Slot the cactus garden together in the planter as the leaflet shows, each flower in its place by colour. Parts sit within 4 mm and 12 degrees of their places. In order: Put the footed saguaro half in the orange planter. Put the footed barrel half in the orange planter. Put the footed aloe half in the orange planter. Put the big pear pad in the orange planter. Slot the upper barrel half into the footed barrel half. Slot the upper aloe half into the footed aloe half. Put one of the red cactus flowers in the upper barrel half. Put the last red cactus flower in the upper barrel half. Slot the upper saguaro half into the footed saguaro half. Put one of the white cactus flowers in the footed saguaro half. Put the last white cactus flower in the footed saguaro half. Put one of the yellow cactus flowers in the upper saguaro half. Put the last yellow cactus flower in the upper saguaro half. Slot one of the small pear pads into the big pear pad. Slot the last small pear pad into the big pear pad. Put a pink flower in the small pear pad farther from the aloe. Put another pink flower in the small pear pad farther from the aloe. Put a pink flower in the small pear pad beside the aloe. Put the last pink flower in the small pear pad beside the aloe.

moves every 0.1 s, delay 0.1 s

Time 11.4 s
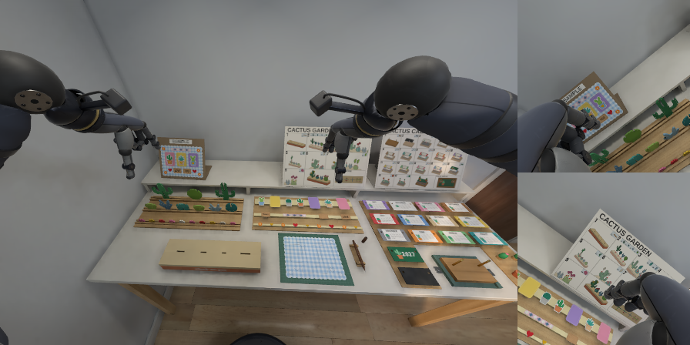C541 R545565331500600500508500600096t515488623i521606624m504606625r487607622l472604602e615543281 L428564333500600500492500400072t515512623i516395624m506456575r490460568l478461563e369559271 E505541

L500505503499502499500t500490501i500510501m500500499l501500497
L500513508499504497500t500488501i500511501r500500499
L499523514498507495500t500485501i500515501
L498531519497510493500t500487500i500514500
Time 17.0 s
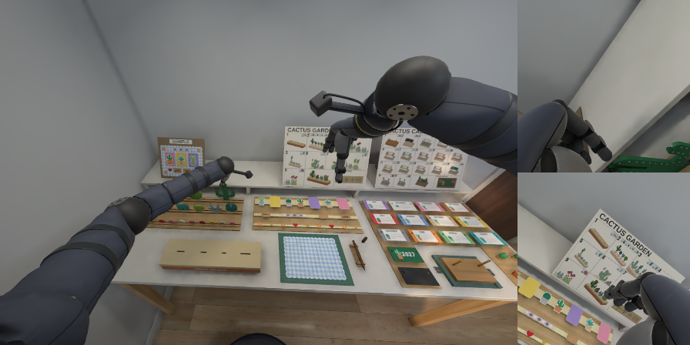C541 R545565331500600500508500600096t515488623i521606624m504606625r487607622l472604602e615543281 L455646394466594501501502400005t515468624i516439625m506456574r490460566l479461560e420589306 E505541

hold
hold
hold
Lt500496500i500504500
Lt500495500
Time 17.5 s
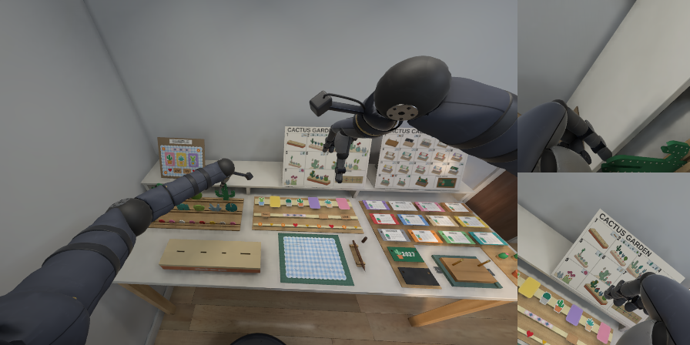C541 R545565331500600500508500600096t515488623i521606624m504606625r487607622l472604602e615543281 L455647394466594501501502400005t515468624i516439625m506456574r490460566l479461560e421589306 E505541

Li501505500
Lt500495500i501505500
Lt500496500i501505500
Lt499496500i500505500
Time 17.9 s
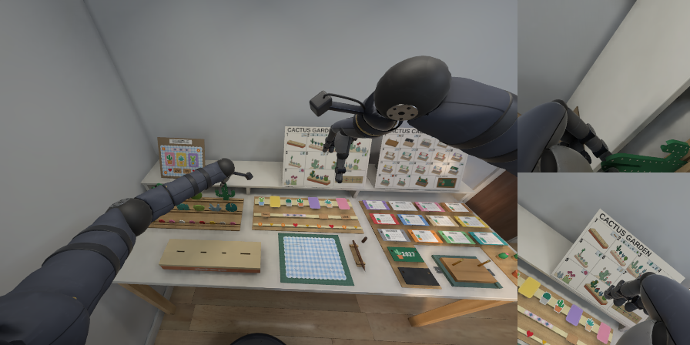C541 R545565331500600500508500600096t515488623i521606624m504606625r487607622l472604602e615543281 L455647394466594501501502400000t515462624i516445626m506456574r490460566l479461560e421589306 E505541

Lt500498499i500503499
Lt501494497i501507497m500500498r500499498l500500498
Lt502491496i502509496m500500497r500500497l500500497
L500494500m500500497
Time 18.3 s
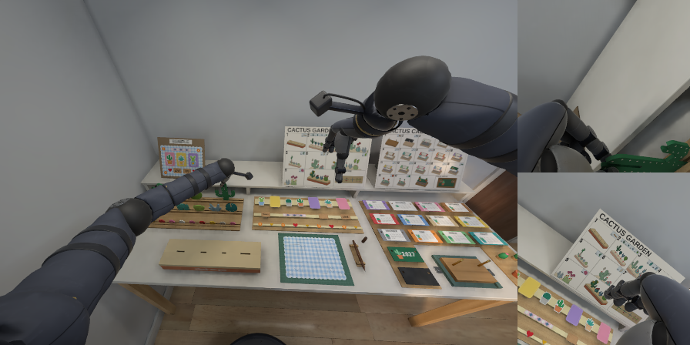C541 R545565331500600500508500600096t515488623i521606624m504606625r487607622l472604602e615543281 L455647394466594501501502400000t515462624i516447625m506456573r490460565l479461559e421589306 E505541

L500486499t501490497m500500497r500500497l501500497
L499476498m500500497r500500497
L497469494i501509497m500500497r500500497l501499498
L492464484t501492498m500500497r500500497l500500498
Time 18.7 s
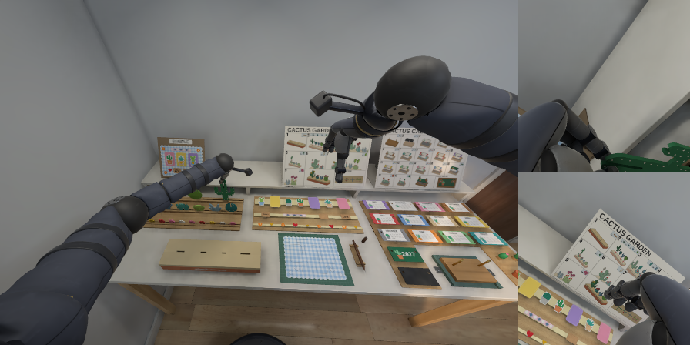C541 R545565331500600500508500600096t515488623i521606624m504606625r487607622l472604602e615543280 L455640393466594502501502400000t515461624i517446625m506456569r490460562l479461555e419588306 E505541

L488464474501500500500
L483471466m500500497r500499497l500500498e463491486
L480479460501499500500e462493482
L479486457e462494478
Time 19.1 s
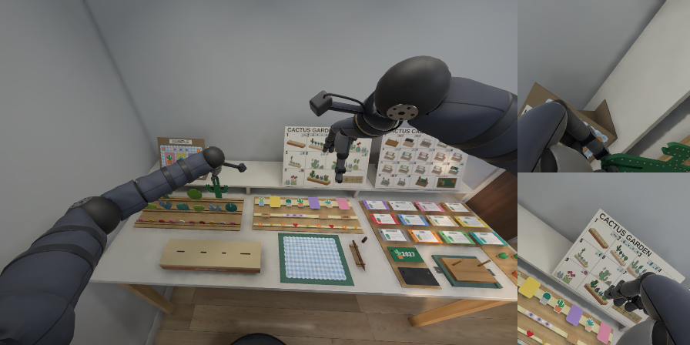C541 R545565331500600500508500600096t515488623i521606624m504606625r487607622l472604602e615543281 L449626381466594504500504400000t515461624i517447626m506456566r490460559l479461553e406584303 E505541

L479491456500499500500t501491497m500499498r499499498l500499499
L478495455
L478499454500500500500
L478502454501500500500
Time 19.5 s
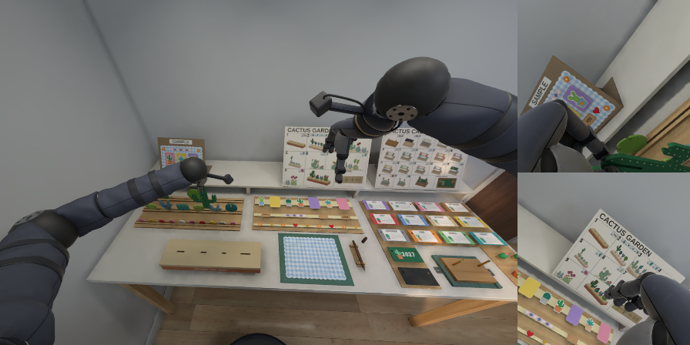C541 R545566331500600500508500600096t515488623i521606624m504606625r487607622l472604602e615543280 L439623362466594505501506400000t515461624i517447626m506455564r490459557l479460552e390582292 E505541

L478504455m500500499r500498499l500499499
L478505455500499500500
L479507455500499500500e473487466
L479510455501499500500e475484465
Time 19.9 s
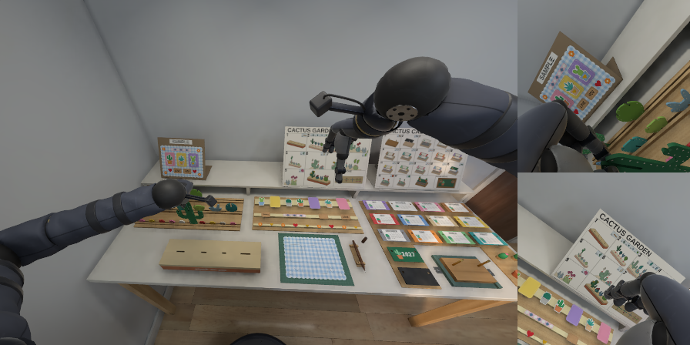C541 R545566331500600500508500600096t515488623i521606624m504606625r487607622l472604602e616543281 L430624343466594507502508400000t515461624i516447626m506455563r490457556l478459551e377580278 E505541

L479512457
L482514463500500500500
L486516471
L492516483
